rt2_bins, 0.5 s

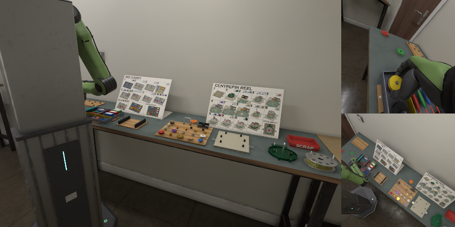R 348 -271 35, 0 0 -100, 96 -29 -1, 41, tips 15 17 124, 24 73 125, 6 73 126, -10 43 55. Base. Camera -925 184 455, 64 -70 -32, -73 -68 3

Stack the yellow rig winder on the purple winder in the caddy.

0 128 128 128 128 128 128 119 128 117 129 128 136 129 128 137 129 128 128 128 128 128 128
